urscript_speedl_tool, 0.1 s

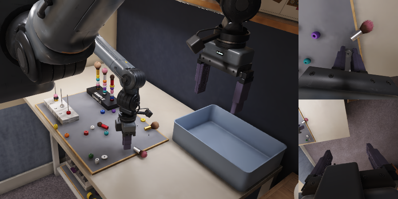R 176 306 573, 0 100 0, 63 0 -78, 94. L -36 746 940, 0 100 0, 23 0 -97, 19. Base. Camera 792, 4 49 87, 100 -7 0

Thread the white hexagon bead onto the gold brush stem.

speedl(in_tool([0.000, 0.000, 0.000, 0.00, 0.00, 0.00]), a=5) # right
rq_move(0) # right
speedl(in_tool([-0.122, -0.162, -0.086, 0.01, 0.04, 0.23]), a=5) # left
rq_move(215) # left
set_base([0.000, 0.000, 0.00])
